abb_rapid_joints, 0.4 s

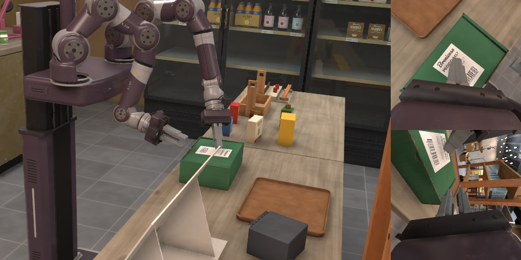R joints -39 38 72 90 42 -89 102, 414 -97 952, 96 -8 -26, 26 0 96, 16. L joints -13 55 13 95 107 26 29, 518 -11 925, 28 -50 -82, -87 -49 0, 0. Torso joints 816. Base. Camera 846 -1540 1510, -25 91 -32, 96 28 6
T_ROB_R: MoveAbsJ [-38.9,37.8,72.2,89.7,42.0,-89.5,102.1], vmax, fine, tool0;
T_ROB_R: g_MoveTo 16.3;
T_ROB_L: MoveAbsJ [-12.8,54.9,13.1,94.9,106.9,26.1,28.9], vmax, fine, tool0;
T_ROB_L: g_MoveTo 0.0;
Set_torso [815.6];
Set_base [0.0,0.0,0.0];

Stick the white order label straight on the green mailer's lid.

T_ROB_R: MoveAbsJ [-6.5,32.2,75.2,96.7,11.3,-99.1,93.2], vmax, fine, tool0;
T_ROB_R: g_MoveTo 50.3;
T_ROB_L: MoveAbsJ [-13.4,53.4,17.5,95.7,114.3,27.3,21.2], vmax, fine, tool0;
Set_base [-0.2,0.2,0.0];
